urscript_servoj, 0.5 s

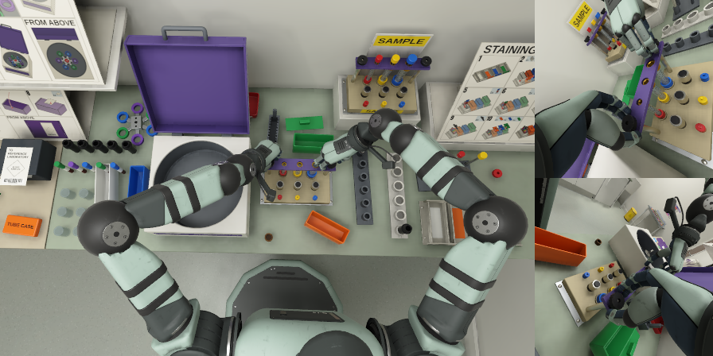R joints 127 21 36 85 6 -56 -102, 503 -81 142, 0 -1 -100, -30 95 -1, 32, tips 12 17 105, 20 62 105, 5 62 105, -9 34 55. L joints 135 29 45 116 31 1 -37, 498 86 140, -1 -1 -100, -84 54 1, 31, tips 13 -17 104, 20 -61 105, 6 -61 105, -9 -34 53. Torso joints 666. Base. Camera 228 81 1036, 25 1 -97, 4 -100 0
servoj([2.2112, 0.3613, 0.6208, 1.4843, 0.1070, -0.9857, -1.7798]) # right
rq_move(153) # right
set_thumb([0.012, 0.017, 0.105]) # right
set_index([0.020, 0.062, 0.105]) # right
set_middle([0.005, 0.062, 0.105]) # right
set_ring([-0.009, 0.034, 0.055]) # right
servoj([2.3648, 0.5063, 0.7812, 2.0233, 0.5460, 0.0223, -0.6511]) # left
rq_move(157) # left
set_thumb([0.013, -0.017, 0.104]) # left
set_index([0.020, -0.061, 0.105]) # left
set_middle([0.006, -0.061, 0.105]) # left
set_ring([-0.009, -0.034, 0.053]) # left
set_torso([0.666])
set_base([0.000, 0.000, 0.0000])

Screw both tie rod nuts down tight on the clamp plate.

servoj([2.0780, -0.0177, 0.3830, 1.0246, -0.2563, -1.6671, -2.3529]) # right
rq_move(154) # right
set_thumb([0.013, 0.016, 0.105]) # right
set_index([0.020, 0.062, 0.106]) # right
servoj([2.3678, 0.0627, 0.8877, 1.9093, 1.1401, -0.0537, 0.5926]) # left
set_thumb([0.013, -0.018, 0.104]) # left
set_index([0.020, -0.060, 0.105]) # left
set_middle([0.005, -0.061, 0.105]) # left
set_ring([-0.008, -0.033, 0.056]) # left
set_base([0.000, 0.000, 0.0001])
